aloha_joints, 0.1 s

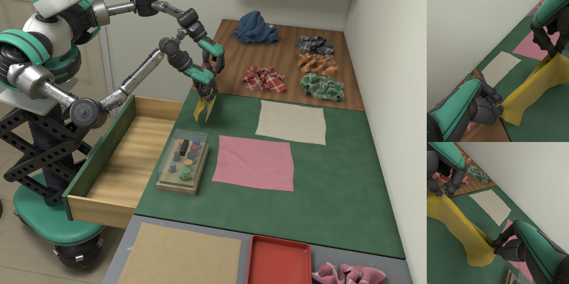R joints 76 16 -35 84 32 -91 22, 669 -86 967, 6 0 -100, 98 21 6, 0, tips 11 45 124, 26 48 125, 6 62 125, -10 43 56, -22 42 51. L joints 112 36 -91 85 70 -64 43, 670 106 967, 7 0 -100, -98 20 -7, 0, tips 15 -42 122, 23 -54 126, 4 -50 123, -10 -43 56, -22 -42 51. Torso joints 168. Base. Camera 877 -1214 1643, -11 79 -60, 98 18 5
[1.961, 0.636, -1.580, 1.491, 1.229, -1.122, 0.744, 0.00, 0.015, -0.042, 0.122, 0.023, -0.054, 0.126, 0.004, -0.050, 0.123, -0.010, -0.043, 0.056, -0.022, -0.042, 0.051, 1.324, 0.273, -0.608, 1.470, 0.554, -1.594, 0.387, 0.00, 0.011, 0.045, 0.124, 0.026, 0.048, 0.125, 0.006, 0.062, 0.125, -0.010, 0.043, 0.056, -0.022, 0.042, 0.051, 0.168, 0.000, 0.000, 0.000]

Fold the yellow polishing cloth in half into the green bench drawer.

[1.971, 0.691, -1.581, 1.666, 1.155, -1.155, 0.870, 0.00, 0.018, -0.064, 0.112, 0.020, -0.039, 0.119, 0.005, -0.040, 0.118, -0.010, -0.043, 0.056, -0.021, -0.042, 0.051, 1.242, 0.350, -0.578, 1.664, 0.567, -1.646, 0.417, 0.00, 0.019, 0.075, 0.110, 0.018, 0.033, 0.118, 0.005, 0.050, 0.119, -0.010, 0.043, 0.056, -0.021, 0.042, 0.051, 0.168, 0.000, 0.000, 0.000]
